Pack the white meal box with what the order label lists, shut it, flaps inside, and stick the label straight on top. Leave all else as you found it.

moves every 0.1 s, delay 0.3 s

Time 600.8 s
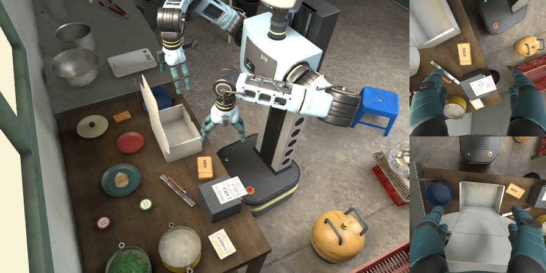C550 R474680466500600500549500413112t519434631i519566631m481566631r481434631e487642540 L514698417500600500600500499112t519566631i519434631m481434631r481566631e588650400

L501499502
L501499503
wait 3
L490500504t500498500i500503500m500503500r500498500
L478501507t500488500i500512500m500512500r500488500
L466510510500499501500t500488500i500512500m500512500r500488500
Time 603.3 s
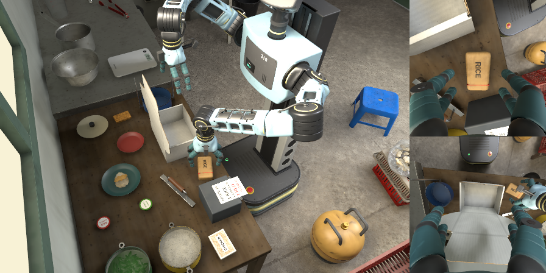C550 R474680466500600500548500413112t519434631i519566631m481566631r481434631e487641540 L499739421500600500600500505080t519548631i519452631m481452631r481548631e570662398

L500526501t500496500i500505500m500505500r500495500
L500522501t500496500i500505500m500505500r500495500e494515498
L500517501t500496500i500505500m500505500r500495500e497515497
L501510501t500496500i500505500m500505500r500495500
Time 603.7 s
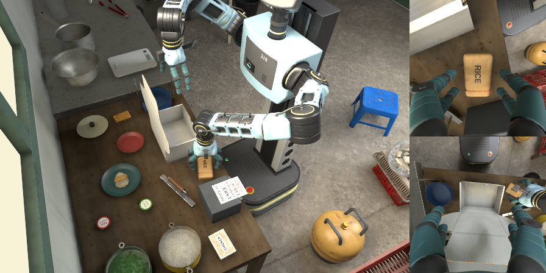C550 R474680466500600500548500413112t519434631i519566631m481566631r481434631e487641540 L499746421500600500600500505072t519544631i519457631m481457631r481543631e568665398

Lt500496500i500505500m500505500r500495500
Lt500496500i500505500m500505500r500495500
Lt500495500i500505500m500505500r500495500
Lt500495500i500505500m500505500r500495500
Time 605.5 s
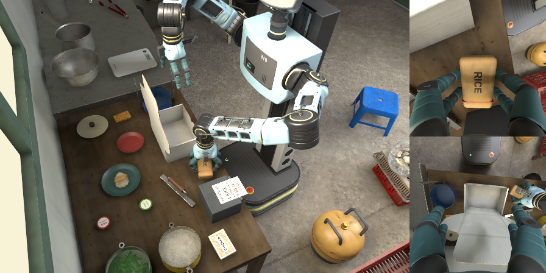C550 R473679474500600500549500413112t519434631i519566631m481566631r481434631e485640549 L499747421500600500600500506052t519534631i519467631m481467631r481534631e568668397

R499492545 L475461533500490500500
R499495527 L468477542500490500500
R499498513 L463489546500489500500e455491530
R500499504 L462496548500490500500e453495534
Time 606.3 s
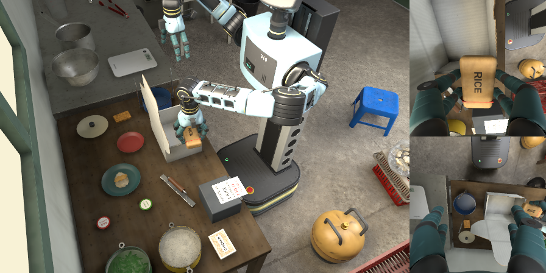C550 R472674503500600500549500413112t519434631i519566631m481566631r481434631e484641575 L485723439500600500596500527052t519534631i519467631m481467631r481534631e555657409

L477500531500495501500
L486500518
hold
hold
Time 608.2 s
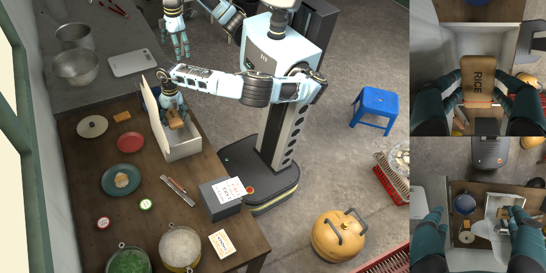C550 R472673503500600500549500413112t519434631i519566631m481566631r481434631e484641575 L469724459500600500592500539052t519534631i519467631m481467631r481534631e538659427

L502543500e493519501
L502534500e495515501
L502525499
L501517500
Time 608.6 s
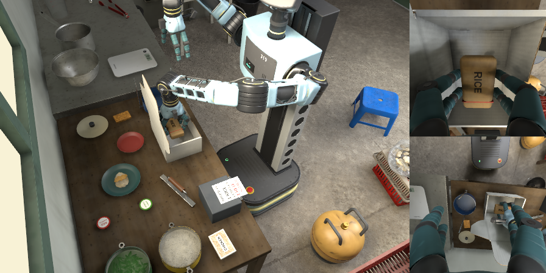C550 R472673503500600500549500413112t519434631i519566631m481566631r481434631e484641575 L468738459500600499592500539052t519534631i519467631m481467631r481534631e535665426

L501513500
L501507500
hold
hold
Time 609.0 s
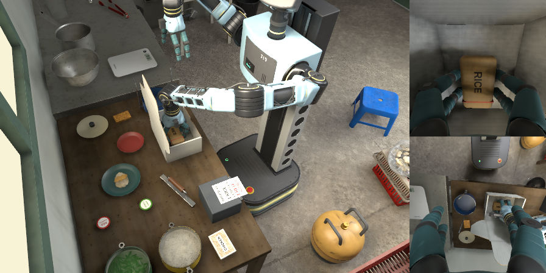C550 R472673503500600500549500413112t519434631i519566631m481566631r481434631e484641575 L469749459500600500592500539052t519534631i519467631m481467631r481534631e534670426

hold
Lt500496500i500508499m500508499r500492499
L501498500t500499500i500503500m500503500r500497500
L501497500t500501500i500499500m500499500r500501500
L501494500t500503500i500497500m500497500r500503500
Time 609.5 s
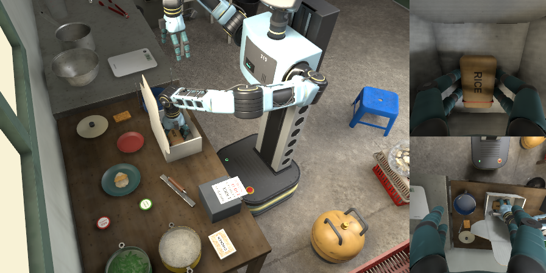C550 R472673503500600500549500413112t519434631i519566631m481566631r481434631e484641575 L469751459500600499592500539052t519534631i519467631m481467631r481534631e533671426

L501485500t500505500i500495500m500495500r500505500
L502473500t500514500i500485500m500485500r500514500
L503457498t500511500i500488500m500488500r500511500
L505446494t500507500e511475496
L512444483e519472488
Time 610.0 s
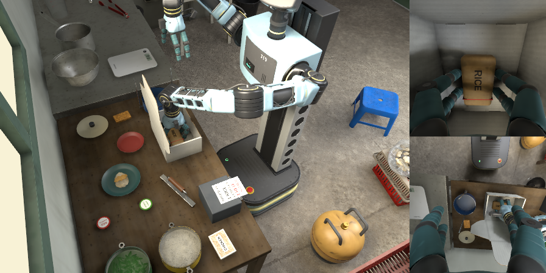C550 R472673503500600500549500413112t519434631i519566631m481566631r481434631e484641575 L468749459500600500592500539058t519538631i519464631m481464631r481537631e534670426

L520452470500499500500e526475479
L528468456e533483468
L533483447e537491464
L536494443500499499500e540497463
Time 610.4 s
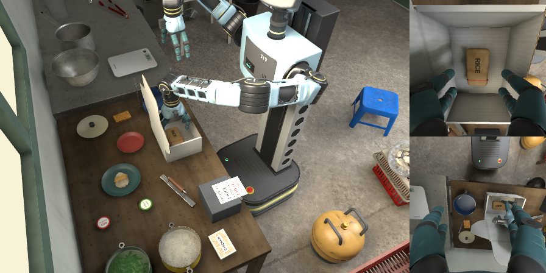C550 R472674503500600500549500413112t519434631i519566631m481566631r481434631e484641575 L470733457499600499592501539080t519548631i519453631m481453631r481547631e538662424

L536498441500499499500e541502465
L534500440e540504469
L532500439500498499500e539506473
L528501438e536507478
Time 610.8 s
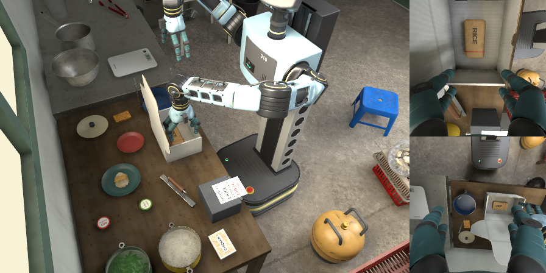C550 R473674503500600500549500413112t519434631i519566631m481566631r481434631e484641575 L480725441499600500592501540080t519548631i519452631m481452631r481548631e551657412

L525501436e532510481
L523501435499499499500e528510485
L522500435499498499500e524511487
L521500435e520509490
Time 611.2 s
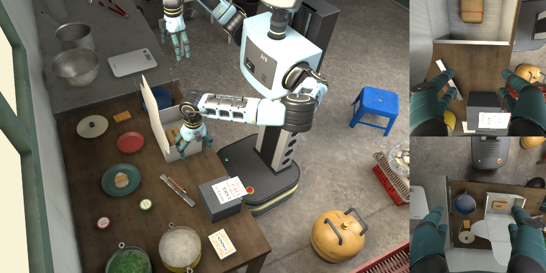C550 R473673503500600500549500413112t519434631i519566631m481566631r481434631e484641575 L490724420499600500591501542080t519548631i519452631m481452631r481548631e565659402

L520500435e516509492
L520501435499499500500e513508494
L520501435499498500500
L520500435
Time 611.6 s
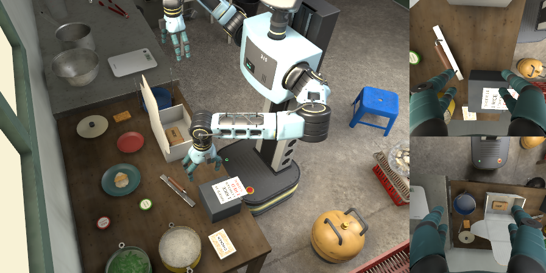C550 R473673503500600500549500413112t519434631i519566631m481566631r481434631e484641575 L497724398499600500590500543080t519548631i519452631m481452631r481548631e574662397

L520500435
L520502435499499500500
L520508437
L517522445499498500500
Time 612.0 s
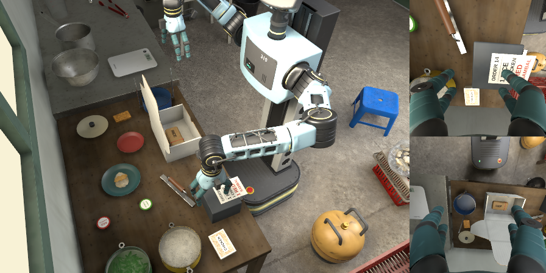C550 R473673503500600500549500413112t519434631i519566631m481566631r481434631e484641575 L504724375499600501590500544080t519548631i519452631m481452631r481548631e578665395

L514535456e480518501
L509541473
L505537487
L502524497
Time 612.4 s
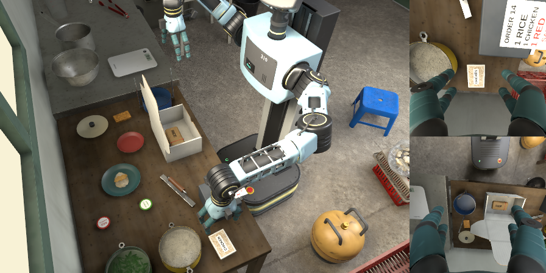C550 R473673503500600500549500413112t519434631i519566631m481566631r481434631e484641575 L510727353499600501589500545080t519548631i519452631m481452631r481548631e576670394

L501511501
hold
hold
hold
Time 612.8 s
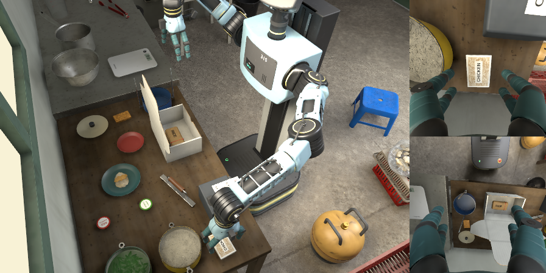C550 R473673502500600500549500413112t519434631i519566631m481566631r481434631e484641575 L512740346499600501589500546080t519548631i519452631m481452631r481548631e572675394

hold
hold
L500499503
hold
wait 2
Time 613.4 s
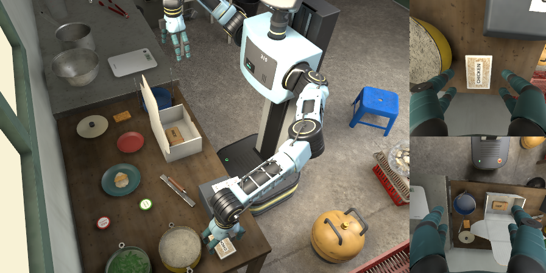C550 R473673502500600500549500413112t519434631i519566631m481566631r481434631e484641575 L512741346499600500589501546080t519548631i519452631m481452631r481548631e572676394

hold
L500508502t500495500i500505500m500505500r500495500
L500517502
L500523502t500495500i500505500r500495500
L501522501t500495500i500505500m500505500r500495500
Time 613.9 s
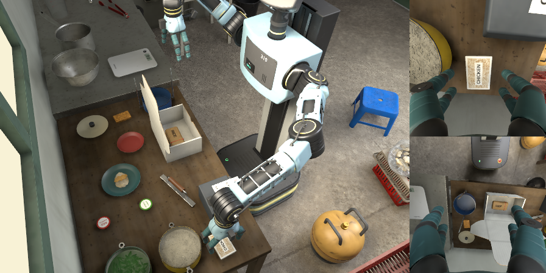C550 R473673503500600500549500413112t519434631i519566631m481566631r481434631e484641575 L512741347499600500589501546080t519548631i519452631m481452631r481548631e573676394

L501519501t500495500i500505500m500505500r500495500
L501515501t500495500i500505500m500505500r500495500
Lt500495500i500505500m500505500r500495500
Lt500495500i500505500m500505500r500495500
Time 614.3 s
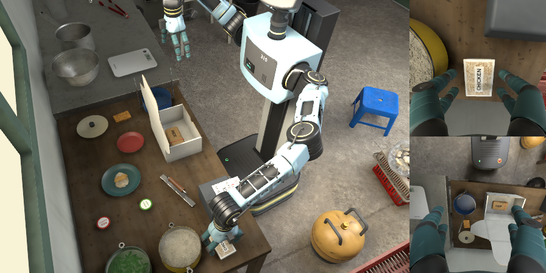C550 R473673502500600500549500413112t519434631i519566631m481566631r481434631e484641575 L512747347499600500589500546069t519542631i519457631m481457631r481543631e572679394

Lt500495500i500505500m500505500r500495500
Lt500495500i500505500m500505500r500495500
Lt500495500i500501500m500505500r500495500
Lt500499500i500502500m500502500r500498500
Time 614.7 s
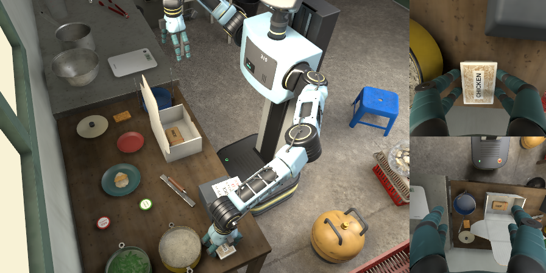C550 R473673502500600500549500413112t519434631i519566631m481566631r481434631e484641575 L512751347499600500589501546057t519536631i519463631m481463631r481537631e571680394

Lt500496499i500508499m500507499r500494499
L501499502i500509499r500493499
hold
Li500507499r500494499
hold
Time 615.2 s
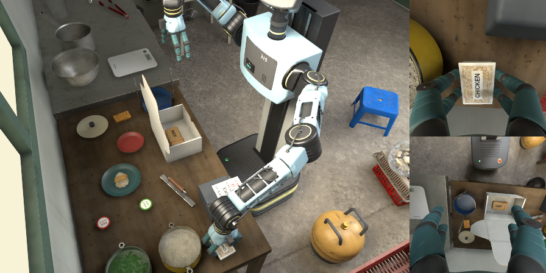C550 R473673502500600500549500413112t519434631i519566631m481566631r481434631e484641575 L512752347499600500589501546052t519533631i519465631m481466631r481534631e571680394

hold
L500491501
L500481501
L500465501
L501453503
L499443508500501499500e503476504
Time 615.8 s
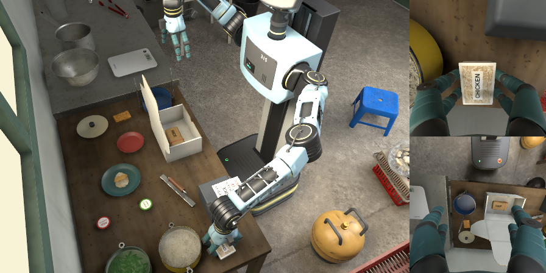C550 R473673502500600500549500413112t519434631i519566631m481566631r481434631e484641575 L512750347499600500589501546051t519533631i519466631m481466631r481534631e572680394

L497442516e504473505
L492450531500501499500
L488464546500501500500
L485479557500501500500
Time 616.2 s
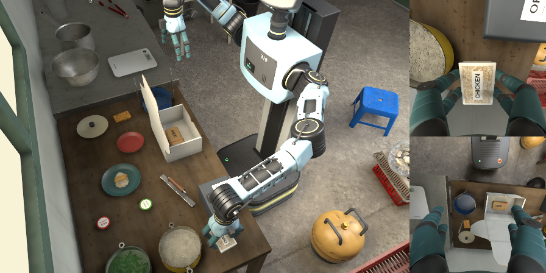C550 R473673502500600500549500413112t519434631i519566631m481566631r481434631e484641575 L512735348499600500589501546051t519533631i519466631m481466631r481534631e573675394

L484491562e509488502
L483497564501501500500
L482500565501501500500
L482500565501501500500
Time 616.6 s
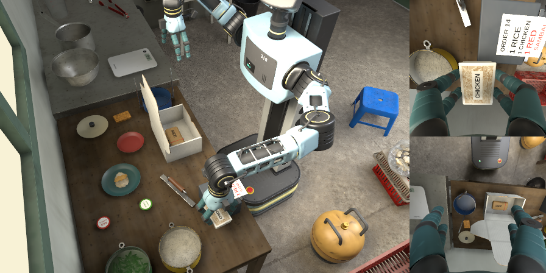C550 R473673503500600500549500413112t519434631i519566631m481566631r481434631e484641575 L507723363499600499589501545051t519533631i519466631m481466631r481534631e578667394

L482500565501501500500e487491506
L482500565501502500500
L482500565
L482500565
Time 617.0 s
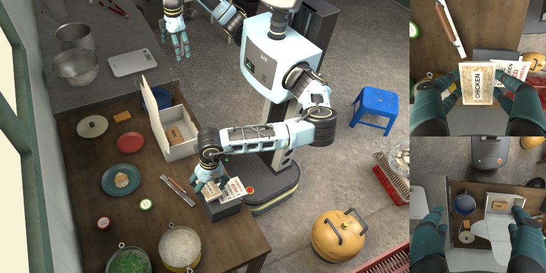C550 R473673503500600500549500413112t519434631i519566631m481566631r481434631e484641575 L501723385500600499590501544051t519533631i519466631m481466631r481534631e578664395

L482500565501501500500e474491513
L480500565e470490517
L478500564501501500500e466491520
L475500562501501500500e463494523
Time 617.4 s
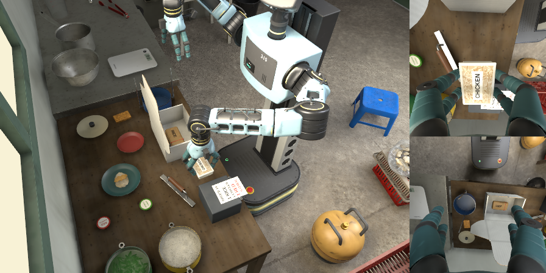C550 R473673503500600500549500413112t519434631i519566631m481566631r481434631e484641575 L495723406500600499591501542051t519533631i519466631m481466631r481534631e572661398

L472500561e460496526
L470500559501502501500e459498530
L468500558e458500534
L467500557e459503537
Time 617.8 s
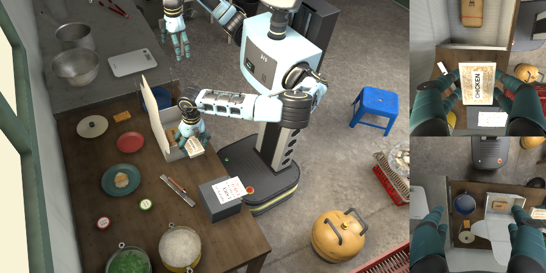C550 R473673503500600500549500413112t519434631i519566631m481566631r481434631e484641575 L487723428500600499591500541051t519533631i519466631m481466631r481534631e561657405

L467500556e460506540
L472500548e467507536
L479500538e475506530
L488500523
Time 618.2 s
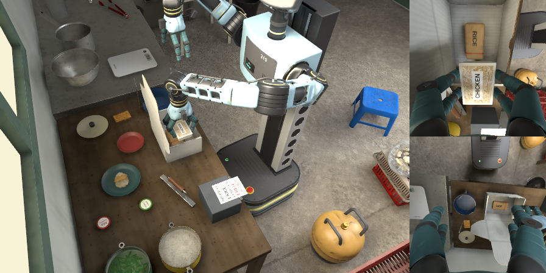C550 R472673503500600500549500413112t519434631i519566631m481566631r481434631e484641575 L476723447500600499592500540051t519533631i519466631m481466631r481533631e547656416

hold
hold
hold
L501499499500501500500
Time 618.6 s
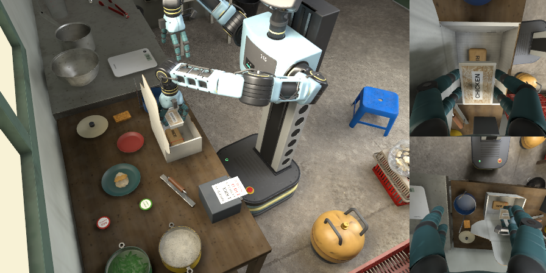C550 R472673503500600500549500413112t519434631i519566631m481566631r481434631e484641575 L469723460500600500592500540051t519533631i519466631m481466631r481533631e538658427

hold
hold
hold
hold
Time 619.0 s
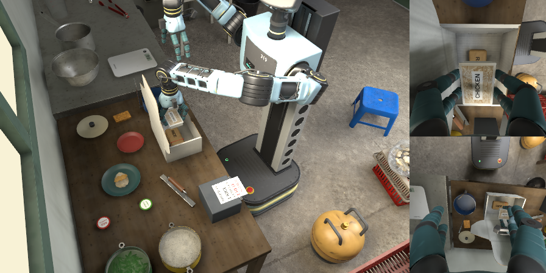C550 R472673503500600500549500413112t519434631i519566631m481566631r481434631e484641575 L468723460500600500592500539051t519533631i519466631m481466631r481533631e538658427

hold
L502500499
L502500498
hold
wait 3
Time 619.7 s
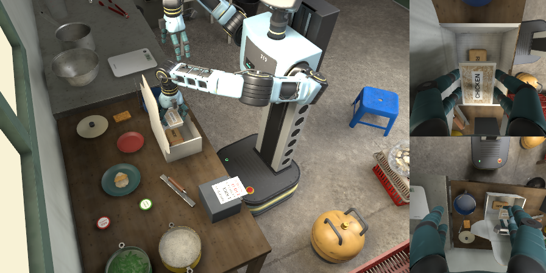C550 R472673503500600500549500413112t519434631i519566631m481566631r481434631e484641575 L469723459500600500592500539051t519533631i519466631m481466631r481533631e538658427

L501513500
L501527500
L501541500
L501544500
L502538500
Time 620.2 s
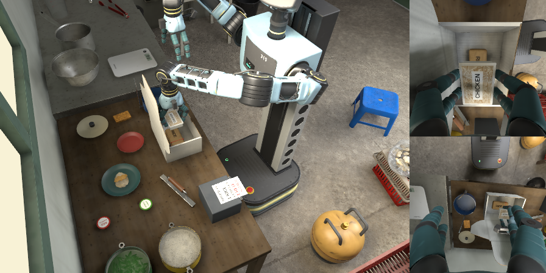C550 R473673503500600500549500413112t519434631i519566631m481566631r481434631e484641575 L469725459500600500592500539051t519533631i519466631m481466631r481533631e538659427

L502528500e496510501
L502519500
L501514500
L501508500
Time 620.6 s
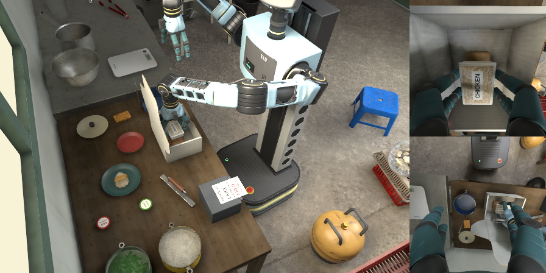C550 R472674503500600500549500413112t519434631i519566631m481566631r481434631e484641575 L469739459500600500592500539051t519533631i519466631m481466631r481533631e535665426

hold
hold
hold
Lt500497500i500505500m500505500r500496500
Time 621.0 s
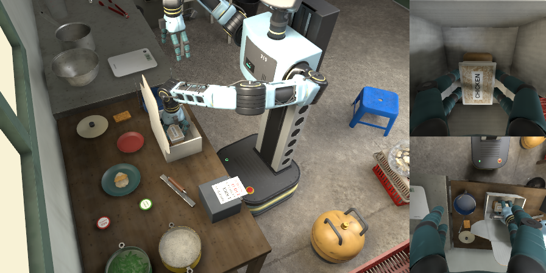C550 R472673503500600500549500413112t519434631i519566631m481566631r481434631e484641575 L469744459500600500592500539051t519533631i519466631m481466631r481533631e535667426

L501498500t500499500i500502500m500502500r500499500
L501497500t500501500i500499500m500499500r500501500
L501494500t500503500i500497500m500497500r500503500
L501484500t500505500i500495500m500495500r500505500
L503472499t500512500i500488500m500488500r500512500
L510458493500501500500t500509500i500491500m500491500r500509500
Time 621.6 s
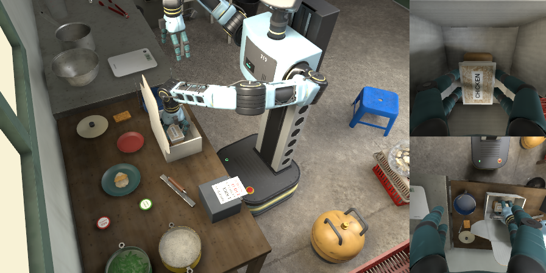C550 R472673503500600500549500413112t519434631i519566631m481566631r481434631e484641575 L468744459500600500592500539054t519534631i519465631m481465631r481535631e535667426

L520451485500503500500i500495500r500506500
L533458474500507500500e532475472
L544471465500510500500e541480464
L552485458500513499500e548488459
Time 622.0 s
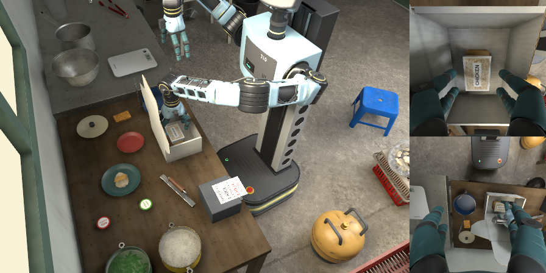C550 R472674503500600500549500413112t519434631i519566631m481566631r481434631e484641575 L470734458500600500592501539073t519544631i519455631m481456631r481544631e537664425

L555494456500515499500e552496459
L556498455500516499500e555501461
L556499456500517499500e557506465
L556498455500518499500e560510469
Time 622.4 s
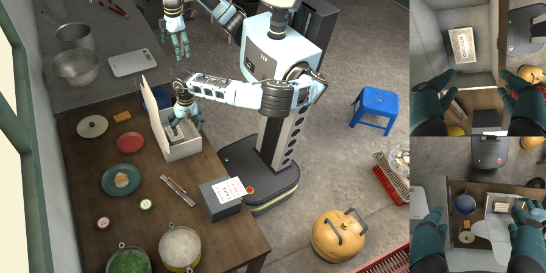C550 R473673503500600499549500413112t519434631i519566631m481566631r481434631e484641575 L484724446499600500596501527074t519545631i519455631m481455631r481545631e550656413

L556498455500519498500e560515474
L556498455499519498500e563519478
L556499456499519498500e563523483
L556499456499520499500e563527489
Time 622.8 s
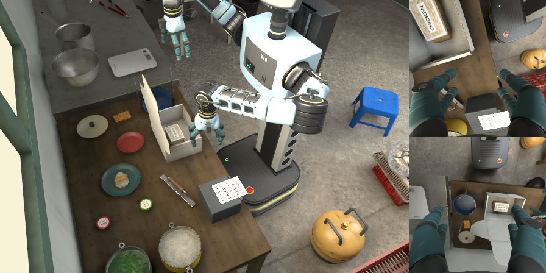C550 R473673503500600500549500413112t519434631i519566631m481566631r481434631e484641575 L503723431498600500600502507074t519545631i519455631m481455631r481545631e570657400

L556499456500520499500
L555499456499521499500
L555499456499520498500
L555499456499520498500
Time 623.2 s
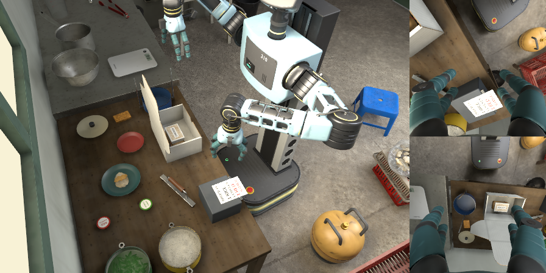C550 R473673503500600500549500413112t519434631i519566631m481566631r481434631e484641575 L522723415499600500599501484074t519545631i519455631m481455631r481545631e593665393

L555499456499520498500
L556499457499520499500
L556499457499520499500
L556499457499519499500
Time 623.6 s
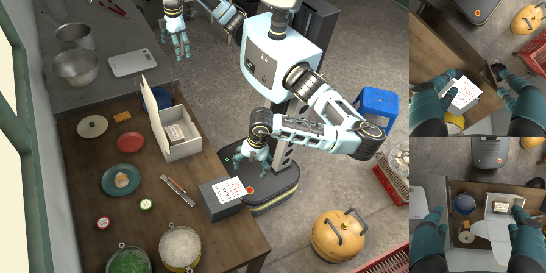C550 R473673503500600500549500413112t519434631i519566631m481566631r481434631e484641575 L540722399499600501592502461074t519545631i519455631m481455631r481545631e614679394

L555498456499518498500
L555498456499517498500e523510518
L555498456499516498500e524498518
L556498456499515498500e523490517
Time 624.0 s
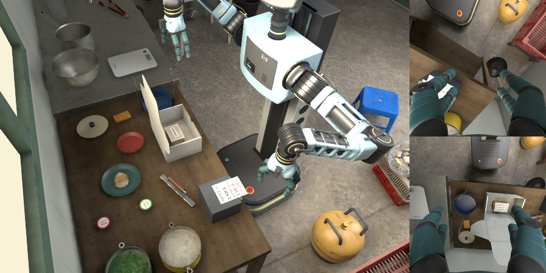C550 R473673503500600500549500413112t519434631i519566631m481566631r481434631e484641575 L559722384498600501580502440074t519545631i519455631m481455631r481545631e628692401

L554498458499514499500e518489514
L547498463499512499500e514486511
L537498471498509499500e510487508
L523499483e506490505
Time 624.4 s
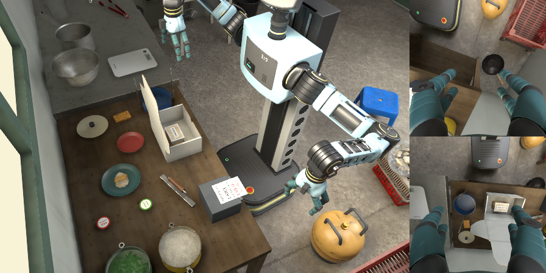C550 R473673502500600500549500413112t519434631i519566631m481566631r481434631e484641575 L578721368499600501567502426074t519545631i519455631m481455631r481545631e637694407

Le503493502
L503499499499501499500
hold
hold
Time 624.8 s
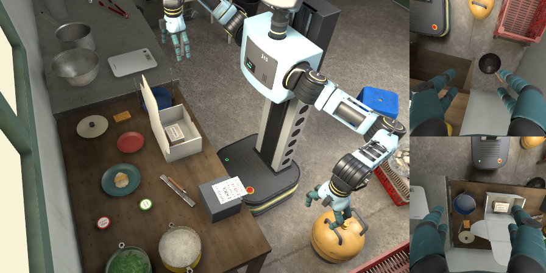C550 R473673502500600500549500413112t519434631i519566631m481566631r481434631e484641575 L590721359499600500560501420074t519545631i519455631m481455631r481545631e641690411

hold
B500501496
B500503488
B501505478
B501508469
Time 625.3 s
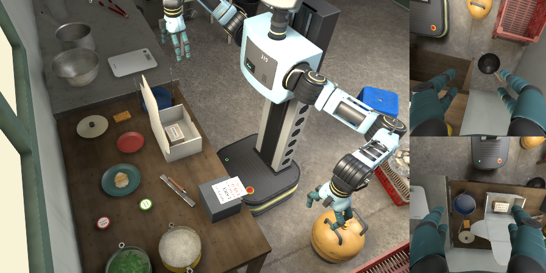C550 R473673502500600500549500413112t519434631i519566631m481566631r481434631e484641575 L590721358500600500559500419074t519545631i519455631m481455631r481545631e641689411

B501510461
B501512453
B502514445
B502515438
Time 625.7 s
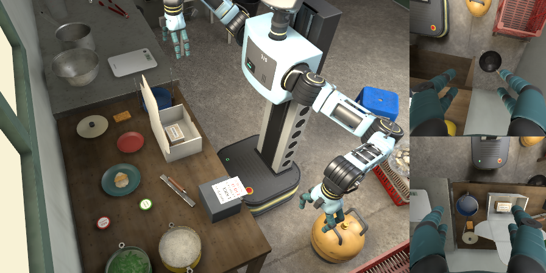C550 R473673507500600500544500410112t519434631i519566631m481566631r481434631e488641578 L582721356500600500555500416074t519545631i519455631m481455631r481545631e636689406

B502517432
B502518427
L501499501 B503519422
B503520419
